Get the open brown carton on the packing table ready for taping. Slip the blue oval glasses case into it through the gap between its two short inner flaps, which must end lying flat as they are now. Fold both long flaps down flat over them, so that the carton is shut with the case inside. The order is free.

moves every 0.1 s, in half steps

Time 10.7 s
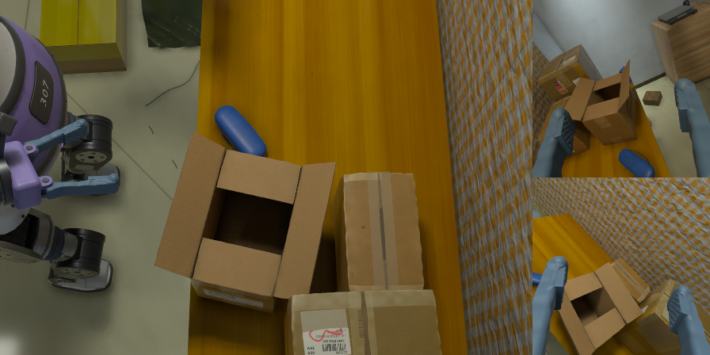C570 R445729340584536540550473418100e356749263 L463770451492519402402516511100e412814524

hold
R506508500503494500500
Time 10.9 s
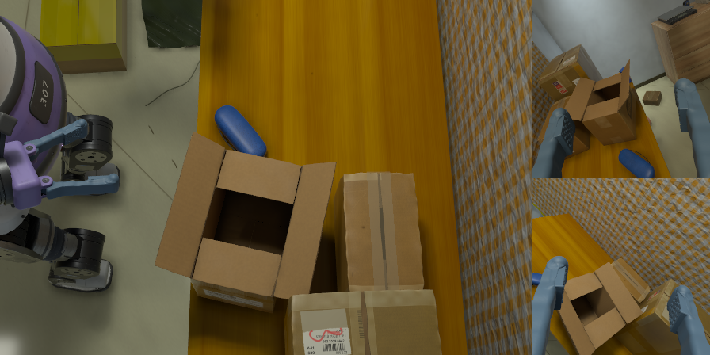C570 R445729340584536540551473418100e356749263 L463770451492519402402516511100e412814524

R513520499507484499500
R521538500509476498500
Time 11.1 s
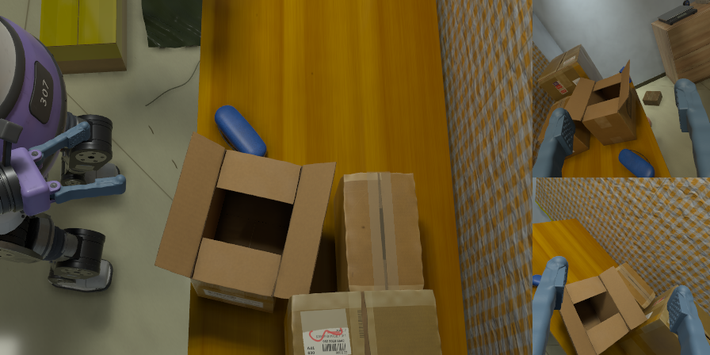C570 R447732340581534548557476421100e358753262 L463770451492519402402516511100e412814524

R526552506510468496500
R524560516512464495500
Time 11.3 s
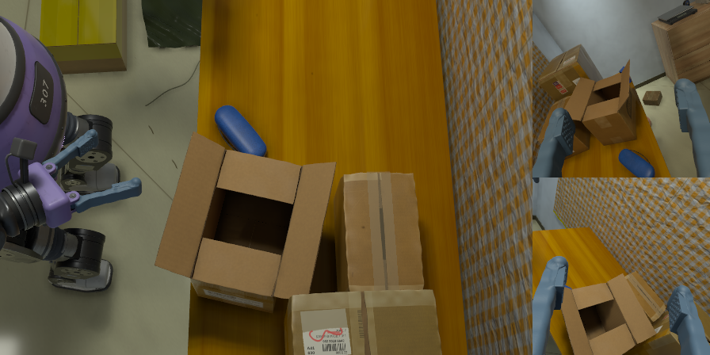C570 R450738341574531559566478428100e362763261 L463770451492519402402516511100e412814524

R520566523510464494500
R512570532506464492500
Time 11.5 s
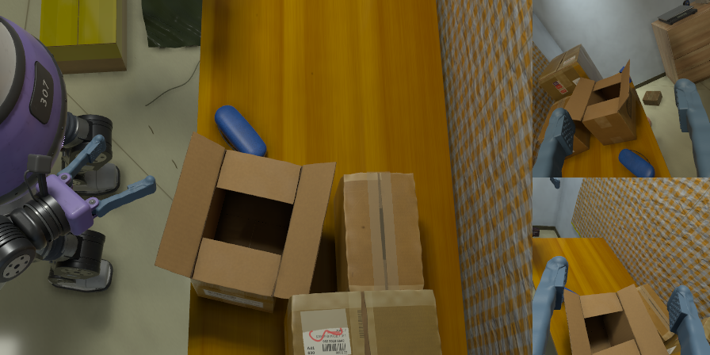C570 R452746344566527570575478437100e366773260 L463770451492519402402516511100e412814524

R504574541505464490500
R496572551504464489500
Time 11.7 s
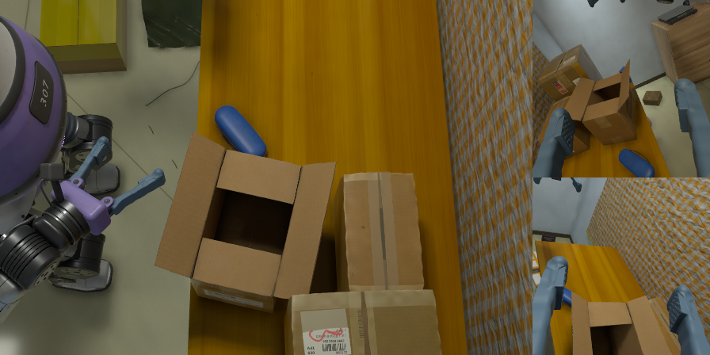C570 R452754349557523579582476448100e368781261 L463770451492519402402516511100e412814524

R490570556501462489500
R486560560496462493500e539538511
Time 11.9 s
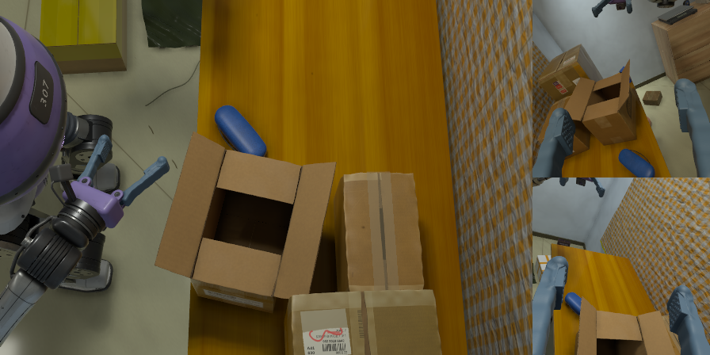C570 R451761356546521586588473460100e370786262 L463770451492519402402516511100e412814524

R484550567493464498500e565546520
R486540573489464499500
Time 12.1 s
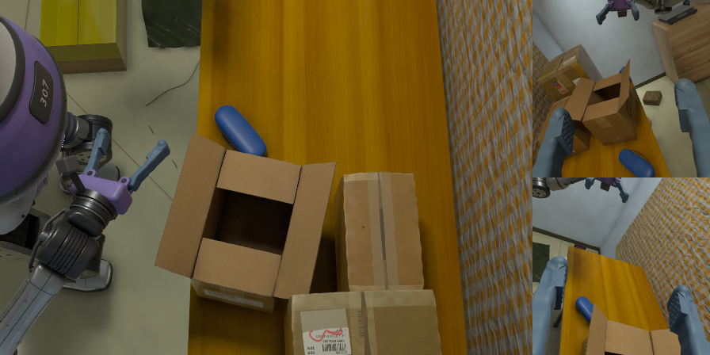C570 R449766363534523591592471474100e377791264 L463770451492519402402516511100e412814524

R493534577483466502500
R498532581476470503500
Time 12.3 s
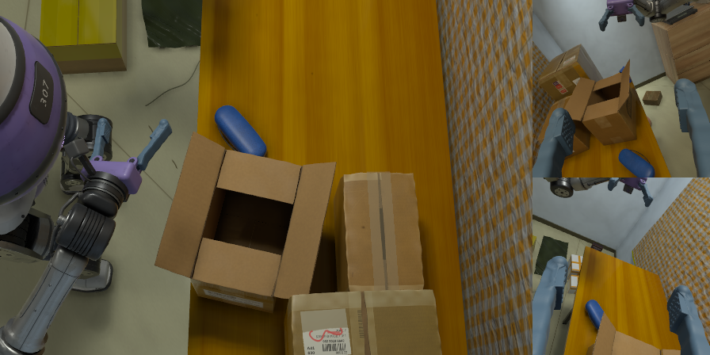C570 R449770372522530593595470488100e389796269 L463770451492519402402516511100e412814524

R501530581473474502500
R506532580470478502500
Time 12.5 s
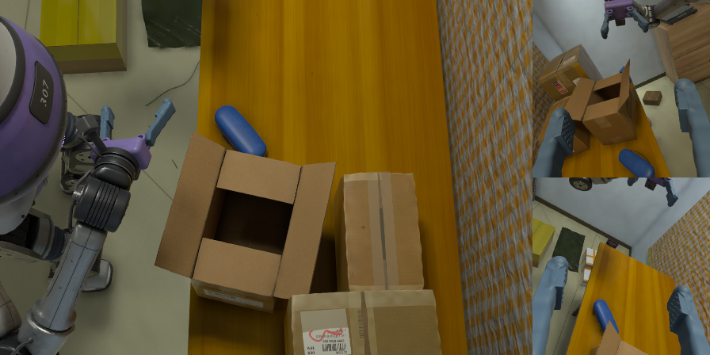C570 R449773381512540591595470500100e402797275 L463770451492519402402516511100e412814524

R509534574466482500500
R511536570463486500500
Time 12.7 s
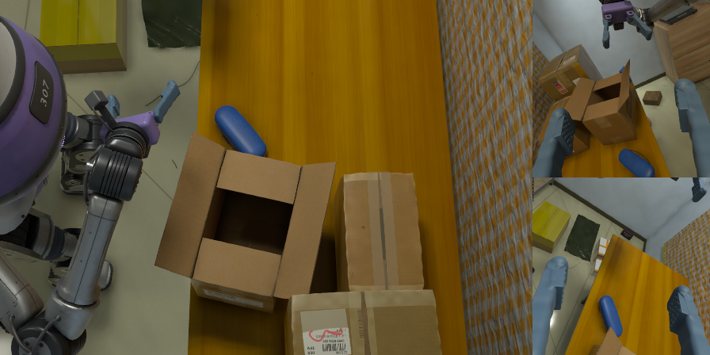C570 R450777389506552585595471511100e413795283 L463770451492519402402516511100e412814524

R511538567462490499500
R511542562463492497500
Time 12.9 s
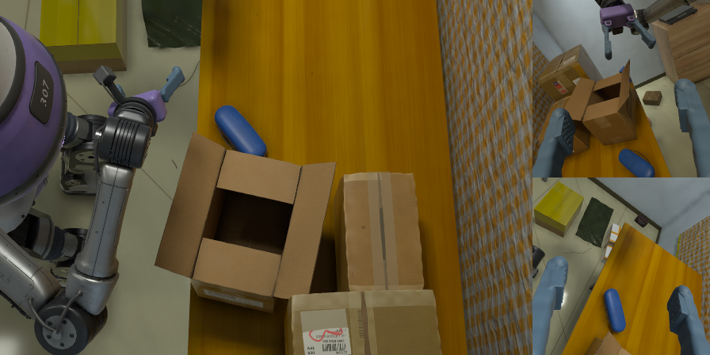C570 R451782397503564577594473519100e422792291 L463770451492519402402516511100e412814524

R514546556463494497500
R516550552462496496500
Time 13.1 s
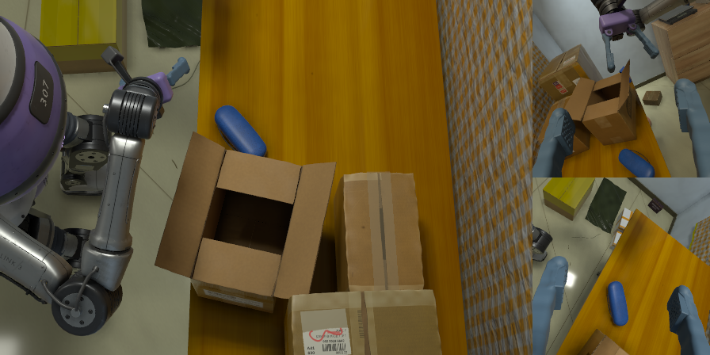C570 R453787403502575567594475525100e429788299 L463770451492519402402516511100e412814524

R517554547462498496500
R518558542464498495500
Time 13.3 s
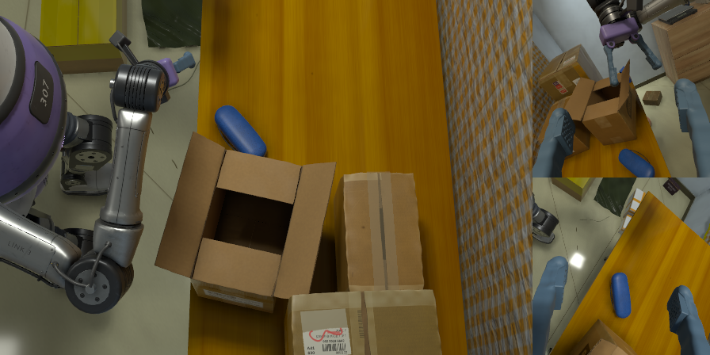C570 R455794408503583555593478529100e435785307 L463770451492519402402516511100e412814524

R520562538462498493500
R520568533462500493500
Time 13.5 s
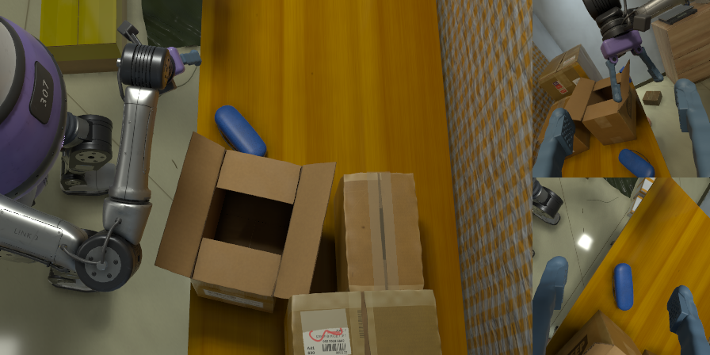C570 R457801412504591542592480533100e438782315 L463770451492519402402516511100e412814524

R521572527462500493500
R522578523462498493500
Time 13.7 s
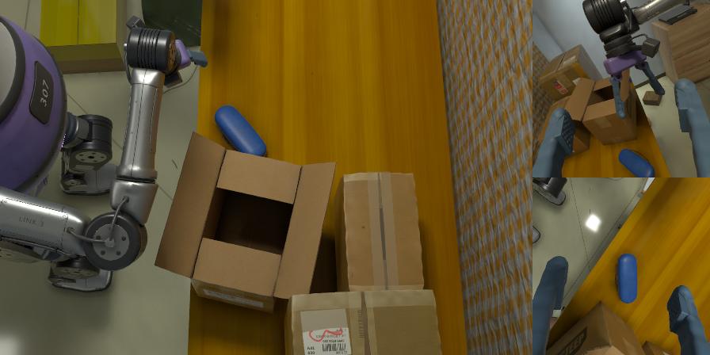C570 R460809415507596529592483536100e441781322 L463770451492519402402516511100e412814524

R523584520462496493500
R524588516464496495500
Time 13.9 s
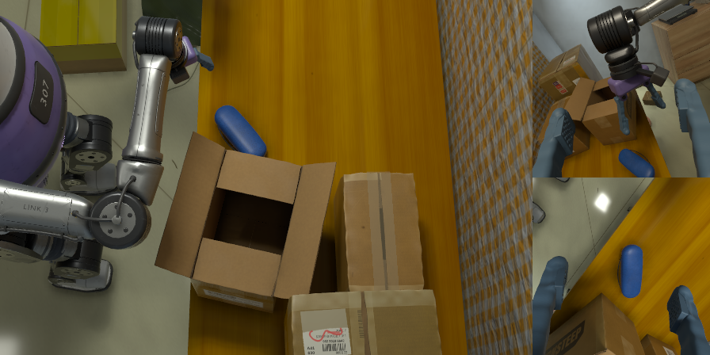C570 R462819417508599514591487540100e443780330 L463770451492519402402516511100e412814524

R523594512464494495500
R525596507464492495500
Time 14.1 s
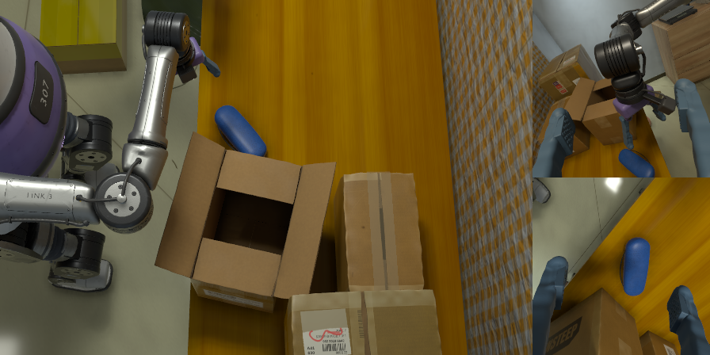C570 R465830418510600500590491544100e443781338 L463770451492519402402516511100e412814524

R525596507464490495500
R528592508465488493500
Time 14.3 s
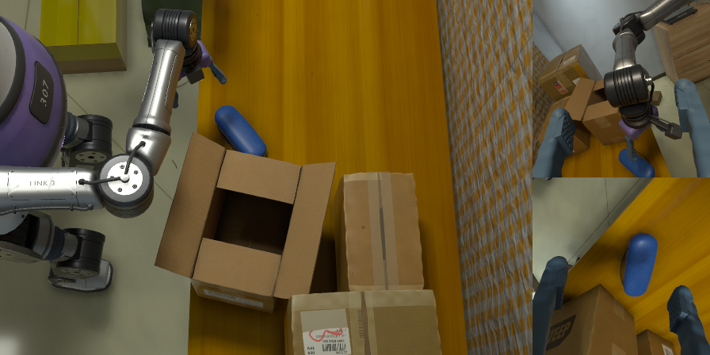C570 R468840419512598487588496548100e443783346 L463770451492519402402516511100e412814524

R529582509467486492500
R530564514468484488500
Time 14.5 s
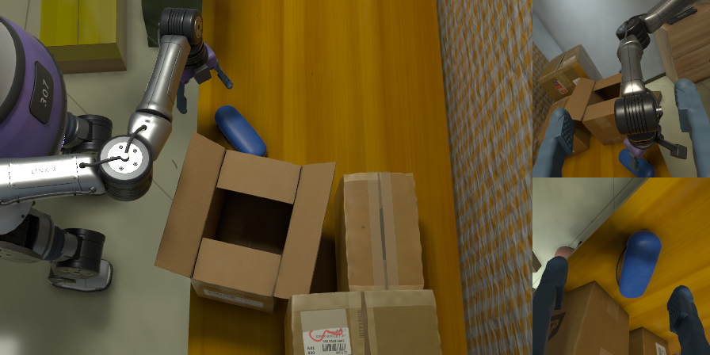C570 R472849420516596475585500553100e442785355 L463770451492519402402516511100e412814524

R532542522473484484500
R530520522480486486500
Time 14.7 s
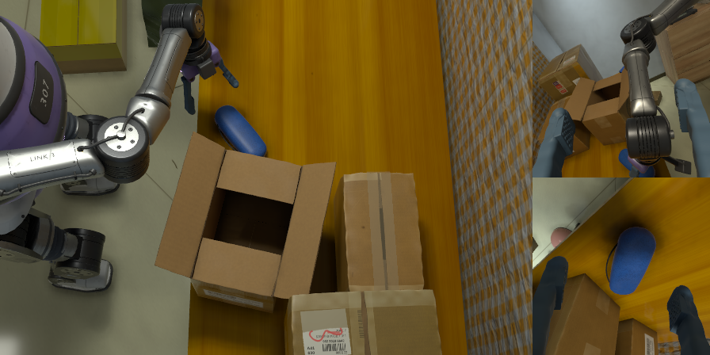C570 R475852423523591467582501558100e440786364 L463770451492519402402516511100e412814524

R523506520485490489500
R515500514492494491500
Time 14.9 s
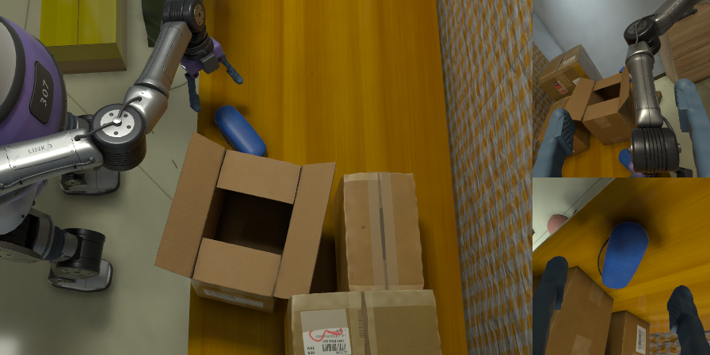C570 R477853425527589463580501560100e438786370 L463770451492519402402516511100e412814524

R505498506
hold
